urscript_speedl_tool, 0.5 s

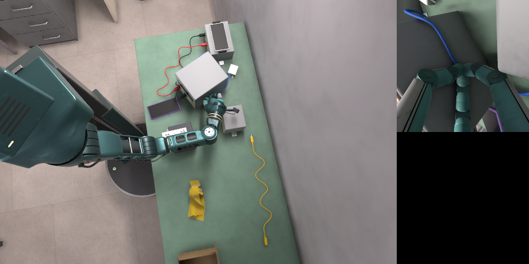R 64 1179 401, -9 71 70, -57 54 -62, 0, tips 0 -6 152, 5 3 152, -4 3 152. Base. Camera 1253, 0 98 19, 100 0 0

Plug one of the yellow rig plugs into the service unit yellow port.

speedl(in_tool([0.016, 0.004, -0.040, 0.00, -0.01, -0.02]), a=5)
rq_move(143)
set_thumb([0.000, 0.000, 0.000])
set_index([0.000, 0.000, 0.000])
set_middle([0.000, 0.000, 0.000])
set_base([-0.001, 0.000, 0.004])
